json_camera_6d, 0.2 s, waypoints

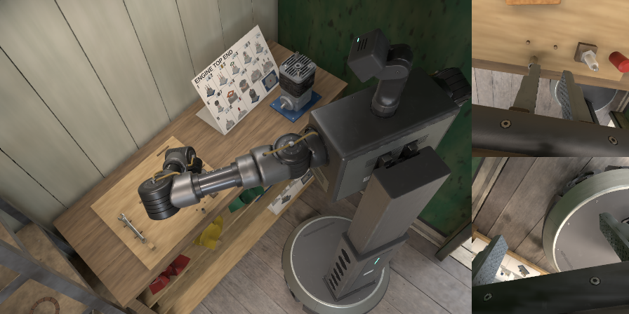R 750 180 1916, 9 51 85, 14 84 -52, 110. L -134 149 1543, 9 51 86, 72 -62 29, 25. Base. Camera 2332, -9 -52 -85
{"right": {"position": [0.750, 0.180, 1.916], "rotation": [0.985, -0.172, -0.005, 0.144, 0.840, -0.523], "gripper": 0.110}, "left": {"position": [-0.134, 0.149, 1.543], "rotation": [-0.684, -0.592, 0.426, 0.724, -0.624, 0.294], "gripper": 0.025}, "base": [0.000, 0.000, 0.000]}

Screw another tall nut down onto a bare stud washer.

{"right": {"position": [0.750, 0.180, 1.917], "rotation": [0.985, -0.172, -0.004, 0.144, 0.840, -0.524], "gripper": 0.110}, "left": {"position": [-0.136, 0.183, 1.546], "rotation": [-0.744, -0.536, 0.399, 0.661, -0.673, 0.331], "gripper": 0.025}, "base": [0.000, 0.000, 0.000]}
